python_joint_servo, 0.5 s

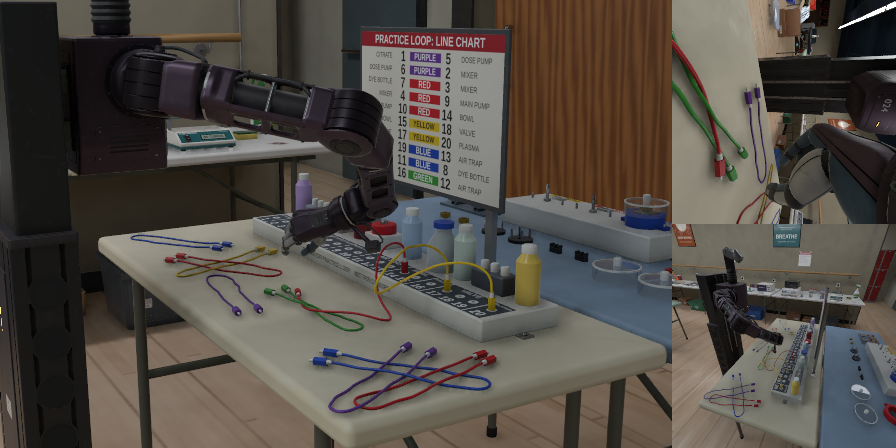R joints 80 39 -120 89 -27 66 5, 363 -58 90, -2 74 -68, -99 8 12, 14, tips 13 21 105, 13 58 105, 5 36 62, -8 34 56, -18 33 50. Torso joints 647. Base. Camera -384 -1550 526, 48 85 -22, 87 -49 0
arm.servo_j([1.404, 0.687, -2.096, 1.552, -0.465, 1.151, 0.087])
arm.gripper.move(0.014)
arm.move_thumb(0.013, 0.021, 0.105)
arm.move_index(0.013, 0.058, 0.105)
arm.move_middle(0.005, 0.036, 0.062)
arm.move_ring(-0.008, 0.034, 0.056)
arm.move_little(-0.018, 0.033, 0.050)
torso.move(0.647)
base.move(0.000, 0.000, 0.000)

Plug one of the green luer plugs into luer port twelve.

arm.servo_j([1.317, 0.559, -2.126, 1.460, -0.602, 1.248, -0.066])
arm.move_thumb(0.013, 0.021, 0.104)
arm.move_index(0.013, 0.057, 0.105)
arm.move_middle(0.005, 0.036, 0.063)
arm.move_ring(-0.008, 0.034, 0.055)
arm.move_little(-0.018, 0.032, 0.050)
